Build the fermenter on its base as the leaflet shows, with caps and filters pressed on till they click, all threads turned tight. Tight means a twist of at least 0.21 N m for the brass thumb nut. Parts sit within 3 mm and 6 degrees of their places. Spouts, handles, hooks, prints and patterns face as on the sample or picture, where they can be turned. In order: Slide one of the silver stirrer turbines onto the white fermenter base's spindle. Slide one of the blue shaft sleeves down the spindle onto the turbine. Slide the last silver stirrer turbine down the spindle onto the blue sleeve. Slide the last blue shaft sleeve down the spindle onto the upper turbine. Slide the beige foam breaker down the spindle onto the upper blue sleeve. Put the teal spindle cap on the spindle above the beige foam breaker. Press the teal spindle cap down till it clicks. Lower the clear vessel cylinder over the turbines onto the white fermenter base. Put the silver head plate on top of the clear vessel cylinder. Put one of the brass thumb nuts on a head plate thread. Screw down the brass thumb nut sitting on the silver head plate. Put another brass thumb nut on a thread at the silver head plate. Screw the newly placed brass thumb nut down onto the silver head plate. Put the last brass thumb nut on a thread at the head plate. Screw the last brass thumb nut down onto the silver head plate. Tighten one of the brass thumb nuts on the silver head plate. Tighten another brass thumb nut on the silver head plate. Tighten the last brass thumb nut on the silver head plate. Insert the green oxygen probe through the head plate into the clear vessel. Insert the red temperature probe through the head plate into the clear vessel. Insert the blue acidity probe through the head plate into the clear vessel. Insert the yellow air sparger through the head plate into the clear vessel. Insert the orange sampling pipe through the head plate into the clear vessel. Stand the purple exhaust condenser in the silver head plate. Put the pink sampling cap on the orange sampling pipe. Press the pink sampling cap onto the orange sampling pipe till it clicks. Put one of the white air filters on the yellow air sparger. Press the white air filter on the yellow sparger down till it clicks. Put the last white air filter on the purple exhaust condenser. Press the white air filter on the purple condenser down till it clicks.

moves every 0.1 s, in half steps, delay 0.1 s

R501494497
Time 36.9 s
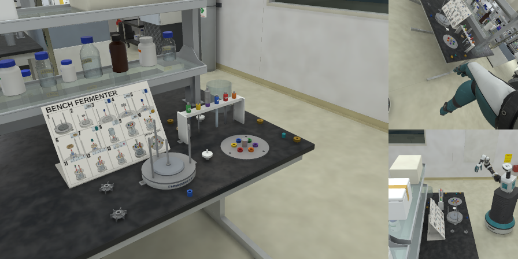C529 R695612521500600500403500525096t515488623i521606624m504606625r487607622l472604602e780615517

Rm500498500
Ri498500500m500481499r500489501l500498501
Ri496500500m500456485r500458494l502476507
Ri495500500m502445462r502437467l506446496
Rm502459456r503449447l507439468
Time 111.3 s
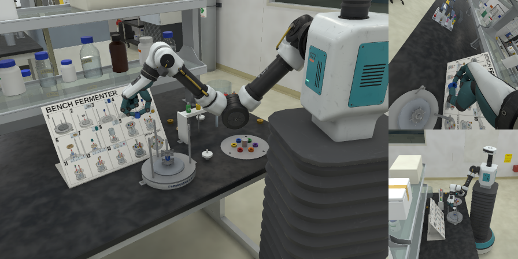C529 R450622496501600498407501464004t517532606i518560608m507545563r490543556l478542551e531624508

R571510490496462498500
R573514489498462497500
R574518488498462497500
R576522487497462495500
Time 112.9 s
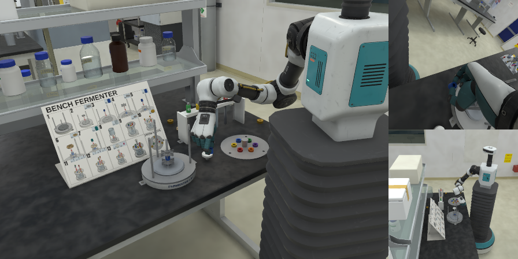C529 R511661494505600499472500404004t517532607i518560608m507545563r490543556l478542551e584625549

R547578511502494508500
R537568510501496506500
R525554506500498504500
R516542504502500503500
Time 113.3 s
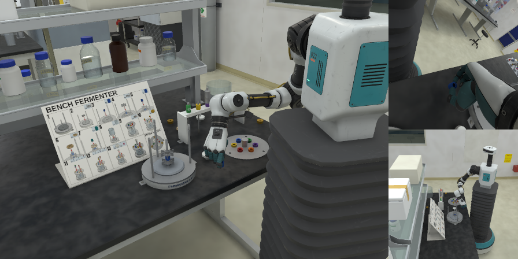C529 R519675496501600499475500403004t517532607i518560608m507545563r490543556l478542551e596625547

R506522499
hold
R498498497
hold
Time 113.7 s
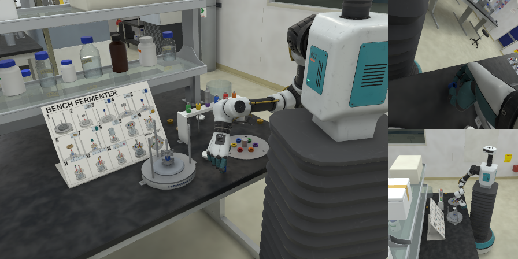C529 R520678497500600500475500403004t517532607i518560608m507545563r490543556l478542551e598626544

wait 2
R499498498
R497500499
R496502500
R496500500
hold
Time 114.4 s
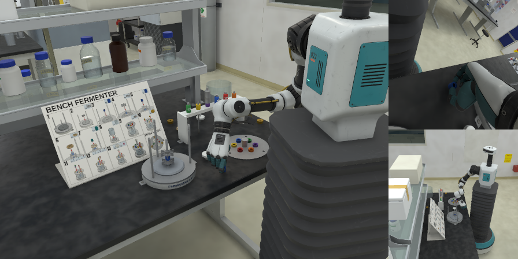C529 R519679497500600500475500403004t517532607i518560608m507545563r490543556l478542551e598626545

hold
hold
R500500496
R500504496
R500508496
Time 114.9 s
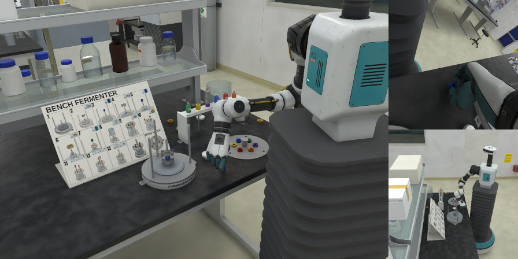C529 R519679497500600500475500403004t517532607i518560608m507545563r490543556l478542551e598626544

R498510497
R499512498
R499512498
R499508498
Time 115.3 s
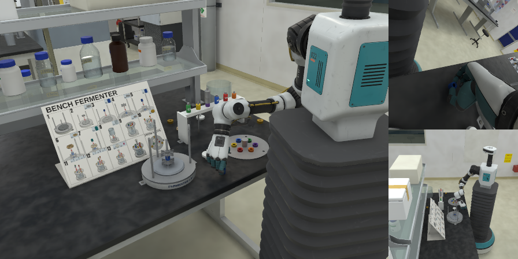C529 R519681497500600500475500403005t517532607i518560608m507545563r490543556l478542551e598628542

R499498498
hold
hold
R499498498
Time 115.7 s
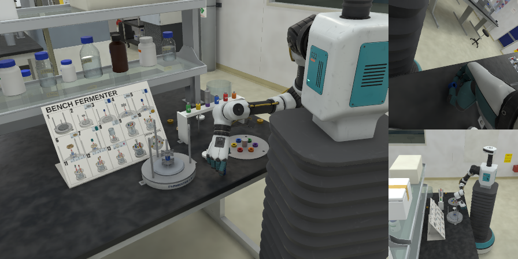C529 R519681497500600500475500403005t517532606i518560607m507545563r490543556l478542551e598628542

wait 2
Rt501504498i501495497
Rt500501499i500498499
Rt500499500i500501500
Rt500496501i500503500
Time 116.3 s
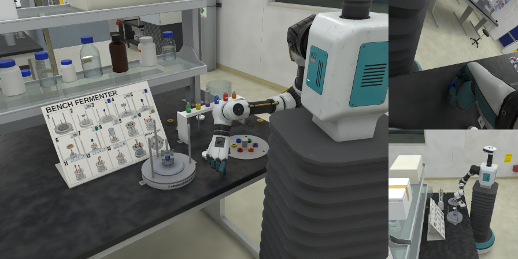C529 R519681497500600500475500403005t517532606i518560608m507545563r490543556l478542551e598627542

Rt499494501i499505500
Rt500494501i499506500m500499505r500499502l500498504
Rt500498499m500500506r500498506l500499503
Ri500502500m500500506r500499504l501498506
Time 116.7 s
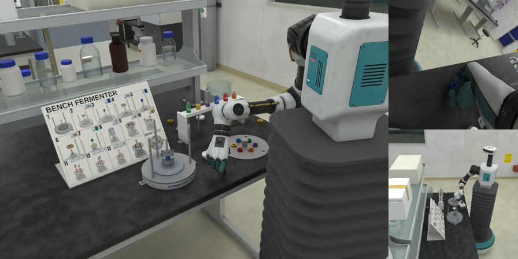C529 R519681497500600500475500403014t517526607i517566608m507544566r490542557l478540553e598628542

R498494497m499500506l501499504
R500478496m499499505r500500502l500500503
R499460498500502500500l500500502
R497448499497508495500m500500502r500500502l500500502
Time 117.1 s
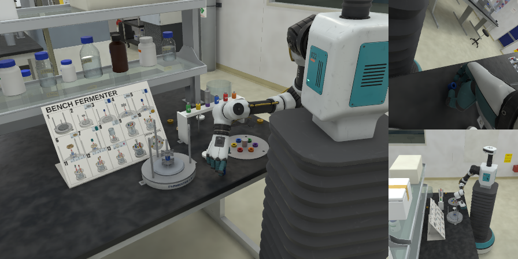C529 R519679497500600500475500403013t517527606i517567608m506543573r490541562l478540557e598626545

R496450500494518490500r500500502
R494462501491526485500r500500502
R492476502490530480500r500500502
R492488502489530478500
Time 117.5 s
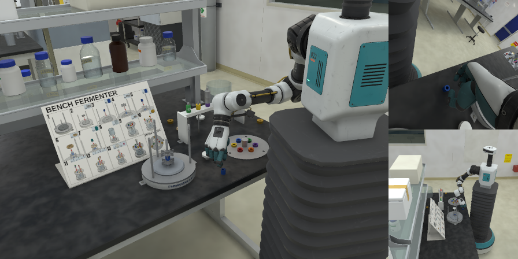C529 R519670497507600495462498407013t517527606i517567608m506543574r490541564l478539559e594617556

R492494502488532479500r500499501
R493500504488532479500r500499501
R494504506489530481500
R495508503490526483500
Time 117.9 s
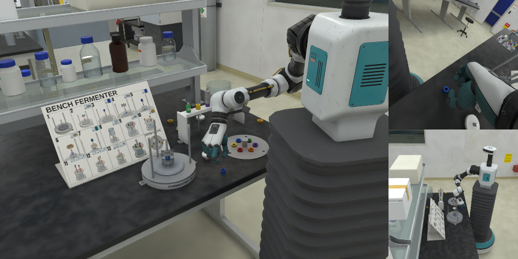C529 R518670498519597484443498418013t517527606i517567608m506543574r490540566l478539559e592612561

R497512502491524485500
R497518502493518488500
R498522501495512491500
R497516499497506495500
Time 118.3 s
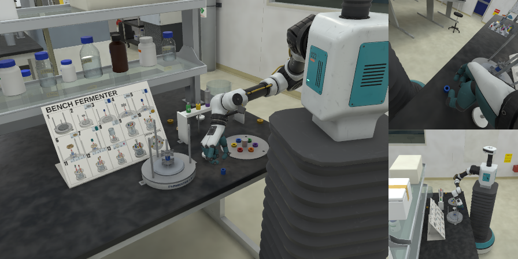C529 R518673499526593475431499427013t517527606i517567608m506543574r490540566l478539559e593613560

hold
hold
hold
R507506489
R515516482502500499500
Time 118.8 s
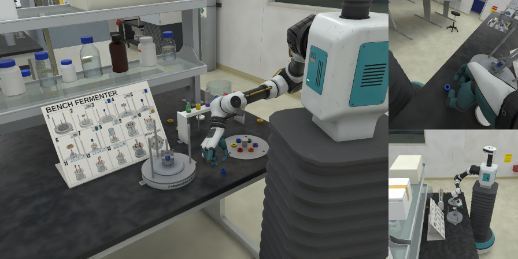C529 R518674499527593473430499428013t517527606i517567608m506543574r490540566l478539559e593615559

R515522482
R507524489
R501524495
R500520496
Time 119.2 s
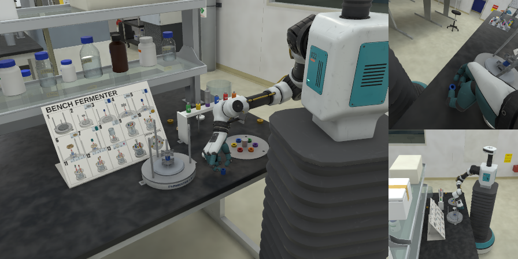C529 R520679496527593474430500429013t517527606i517567608m506543574r490540566l478539559e597621552

R499512498
hold
hold
hold
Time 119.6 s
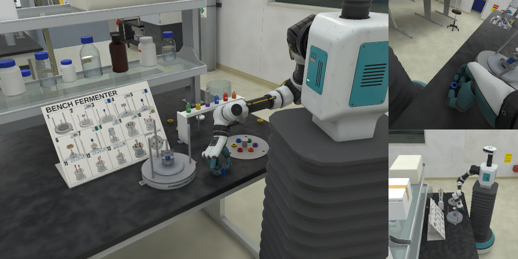C529 R520681496527593474430500429013t517527606i517567608m506543574r490540566l478539559e597622550

Rt500505500i500495500
hold
Ri500495500
Ri500495500
Rt500501500i500495500
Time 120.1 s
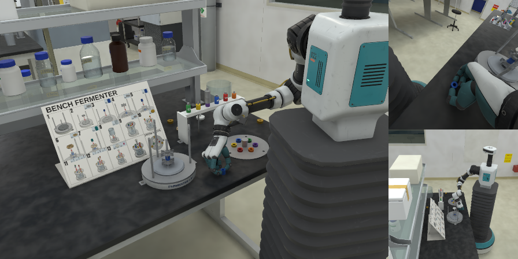C529 R520681496527593474430500429006t517531606i518562608m506543574r490540566l478539559e597622550

Rt500498500i500499499
Rt501501499i501498498m500500498r500500499l501500499
Rt501504498i501496497m500500497r500500497l501500497
R498488497t501505498m500500497
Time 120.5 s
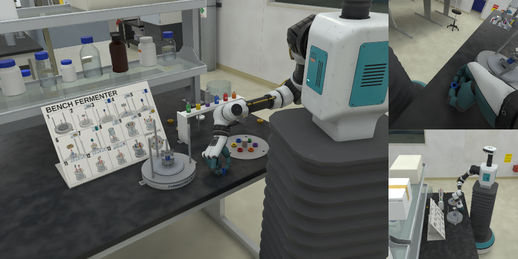C529 R520681496527593474430500429006t518531606i518561607m506544573r490540565l479539558e597622550

R498468497t500506498i501494498m500500497r500500497
R494448494500498500500m500500497r500500497l500500498
R488436484498494501500i501493498m500500497l500500498
R481424472497490499500i501493497m500500497r500500497l500501498
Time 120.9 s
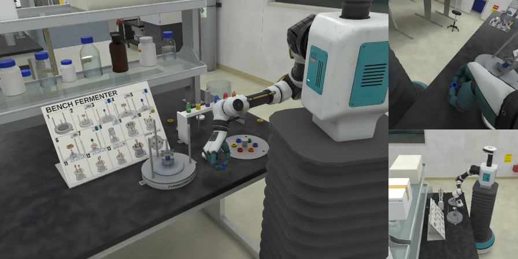C529 R519673495527593474431500427005t518532606i518561608m506544569r490540561l479539555e595617556

R472412461497486499500m500500497r500500497l501501498
R462406457496486500500
R453404458496490500500m500500497r500501498l500501498
R444406466497498499500
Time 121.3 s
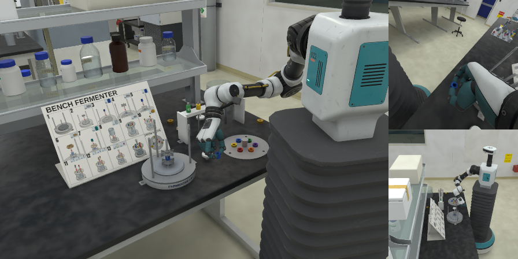C529 R513655488529592474438498422005t518532606i518560608m506544565r490540558l479541553e583618557

R434412477497510499500
R428424490499522498500m500501498r499501499l500501499
R427440502501532497500
R431456509503538498500
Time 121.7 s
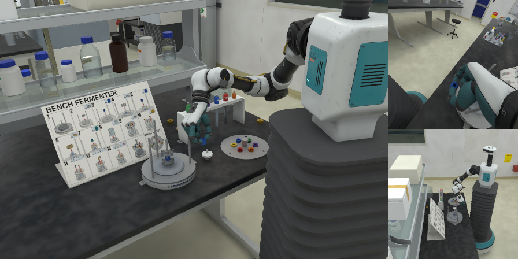C529 R501641486527592471431498428005t518532606i518561608m506544563r490541557l478542552e573620554

R437468515503540498500r500501499
R442478516502540499500
R444486520502540499500
R449494520503540501500
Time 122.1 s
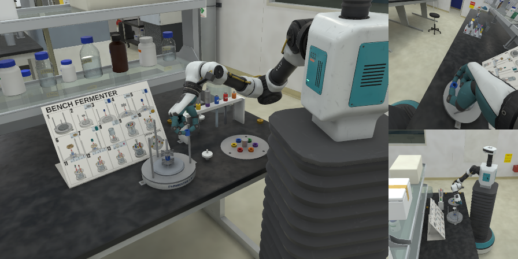C529 R486635490519592465412500452005t518532606i518561608m506545562r490542556l478542551e566622550

R450498521503540501500
R451504523503540501500
R453508524503538501500
R460516522503536501500
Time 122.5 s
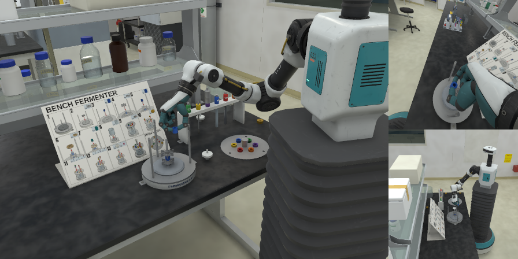C529 R476636495509592463402501478005t518532606i518561608m506545562r490542556l478542551e564627542

R465520519503532501500
R472522515503526501500
R479522512501520502500
R488518507501512502500
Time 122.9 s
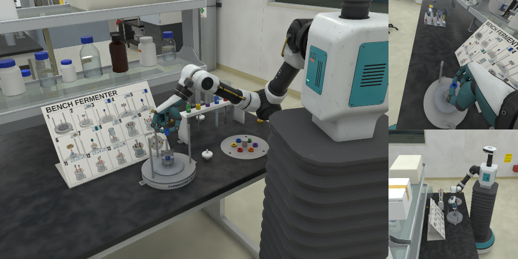C529 R470641498501593462400500497005t518532606i518560608m506545562r490542556l478542551e564631535

R495510503
hold
hold
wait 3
R503496498
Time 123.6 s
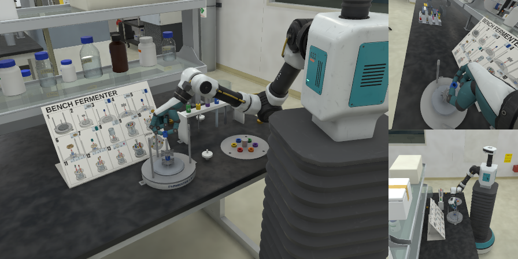C529 R469643499500593463400500499005t518532606i518560608m506545562r490542556l478542551e564632534

hold
hold
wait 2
R501502497
R501506497
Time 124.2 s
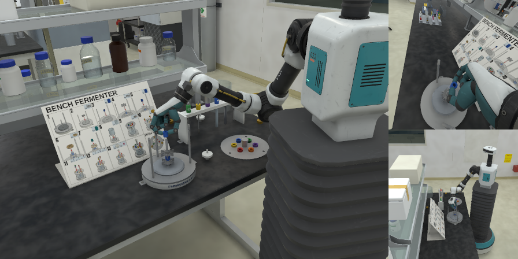C529 R469643499500593463400500499005t518532606i518560608m506545562r490542556l478542551e565632534

R501508497
R501508497
R501508497
R501508497
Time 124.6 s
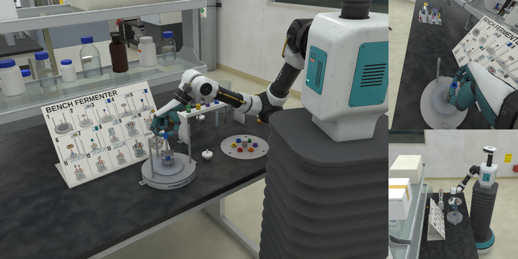C529 R469645499500593463400500499005t518532606i518560608m506545562r490542556l478542551e566633533

R501506497
R501506497
hold
hold
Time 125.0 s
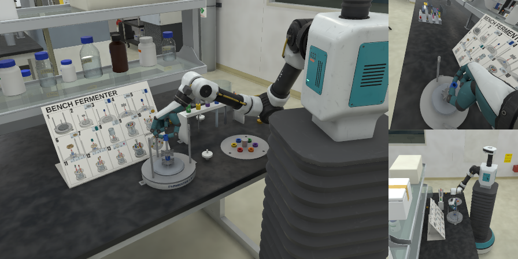C529 R469646499500593463400500499005t518532606i518560608m506545562r490542556l478542551e566633533

R501498497
hold
hold
R501514497
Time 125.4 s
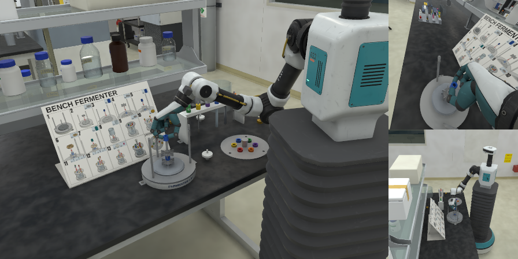C529 R469646499500593463400500499005t518532606i518560608m506545562r490542556l478542551e566633532

R501528497
R501540497
R501538497
R501534497
